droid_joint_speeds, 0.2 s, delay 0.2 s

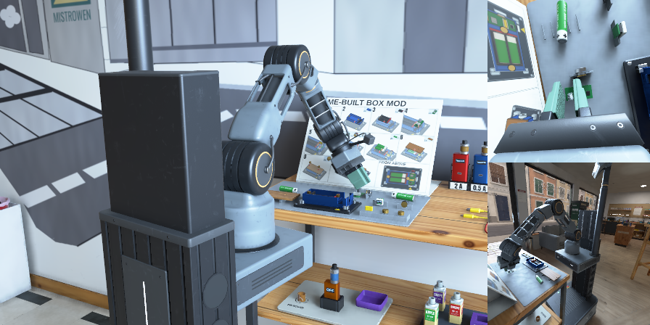R joints -10 42 90 -42 58 -61, 575 -18 889, 7 -57 -82, -99 -12 0, 18. Torso joints 468. Base. Camera -756 -711 1281, 74 64 -21, 65 -76 -3

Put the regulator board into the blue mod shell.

[0.00, 0.00, 0.00, 0.00, 0.00, 0.00, 0.93, 0.000, 0.000, 0.000, 0.00]
